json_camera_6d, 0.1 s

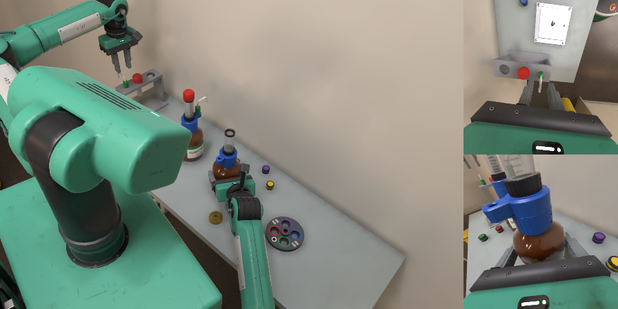R -16 56 1190, -25 -44 86, 97 -14 21, 89. L -361 -293 1279, -6 68 73, -73 47 -50, 30. Base. Camera 1768, 6 -68 -73
{"right": {"position": [-0.016, 0.056, 1.190], "rotation": [-0.026, -0.887, -0.461, 0.967, -0.140, 0.214], "gripper": 0.089}, "left": {"position": [-0.361, -0.293, 1.279], "rotation": [0.685, 0.558, -0.468, -0.726, 0.474, -0.498], "gripper": 0.030}, "base": [0.000, 0.000, 0.000]}

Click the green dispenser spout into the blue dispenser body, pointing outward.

{"right": {"position": [-0.016, 0.055, 1.191], "rotation": [-0.027, -0.887, -0.461, 0.967, -0.140, 0.213], "gripper": 0.079}, "left": {"position": [-0.363, -0.295, 1.281], "rotation": [0.691, 0.558, -0.459, -0.720, 0.482, -0.500], "gripper": 0.030}, "base": [0.000, 0.000, 0.000]}
